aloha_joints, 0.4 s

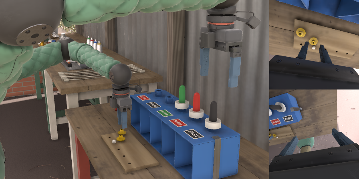R joints -23 133 32 96 129 -88 26, 721 -439 399, 0 0 -100, 0 -100 0, 110. L joints 100 39 -97 120 96 -85 80, 637 69 89, 0 0 -100, 0 -100 0, 35. Torso joints 475. Base. Camera 237 -1101 611, 35 89 -29, 93 -37 -2
[1.751, 0.685, -1.699, 2.098, 1.674, -1.483, 1.404, 0.32, -0.398, 2.315, 0.564, 1.668, 2.243, -1.539, 0.446, 1.00, 0.475, 0.000, 0.000, 0.000]

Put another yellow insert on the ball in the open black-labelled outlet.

[1.722, 0.689, -1.718, 2.121, 1.634, -1.459, 1.424, 0.32, -0.397, 2.315, 0.565, 1.667, 2.244, -1.540, 0.445, 1.00, 0.475, 0.000, 0.000, 0.000]
